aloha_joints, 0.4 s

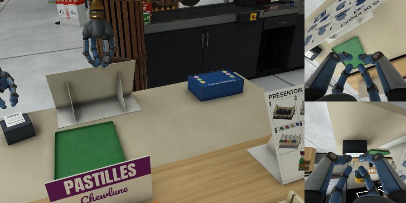R joints 40 82 -126 89 -7 8 38, 775 -45 121, 37 73 -57, -45 68 58, 35, tips 0 -27 179, 28 0 179, 0 27 178, -28 0 179. L joints 76 82 -87 124 77 -93 22, 576 399 318, 13 5 -99, -90 43 -10, 29, tips 0 25 179, 25 0 179, 0 -24 179, -24 0 179. Torso joints 440. Base. Camera 1432 1137 735, -76 -44 -49, -48 88 -5
[1.330, 1.430, -1.526, 2.172, 1.345, -1.627, 0.375, 0.15, 0.000, 0.025, 0.179, 0.025, 0.000, 0.179, 0.000, -0.024, 0.179, -0.024, 0.000, 0.179, 0.698, 1.429, -2.191, 1.546, -0.125, 0.134, 0.660, 0.18, 0.000, -0.027, 0.179, 0.028, 0.000, 0.179, 0.000, 0.027, 0.178, -0.028, 0.000, 0.179, 0.440, 0.000, 0.000, 0.000]

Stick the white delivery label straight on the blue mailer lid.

[1.331, 1.428, -1.530, 2.169, 1.342, -1.625, 0.373, 0.15, 0.000, 0.025, 0.179, 0.025, 0.000, 0.179, 0.000, -0.025, 0.179, -0.025, 0.000, 0.179, 0.808, 1.133, -2.046, 1.394, -0.116, 0.291, 0.362, 0.18, 0.000, -0.028, 0.179, 0.028, 0.000, 0.178, 0.000, 0.027, 0.178, -0.028, 0.000, 0.179, 0.441, 0.000, 0.000, -0.001]
